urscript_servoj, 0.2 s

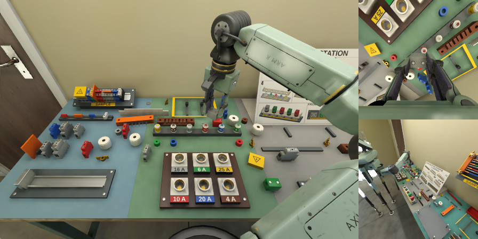R joints 47 108 -71 106 -67 102 -97, 661 77 138, 1 0 -100, 32 95 1, 35. Torso joints 570. Base. Camera 232 31 484, 67 27 -69, 38 -93 0
servoj([0.8219, 1.8920, -1.2365, 1.8488, -1.1667, 1.7785, -1.6880])
rq_move(181)
set_torso([0.570])
set_base([0.000, 0.000, 0.0000])

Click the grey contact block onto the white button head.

servoj([0.9995, 1.8748, -1.1981, 1.9237, -1.1473, 1.7951, -1.6257])
rq_move(201)
set_base([0.000, 0.000, -0.0001])
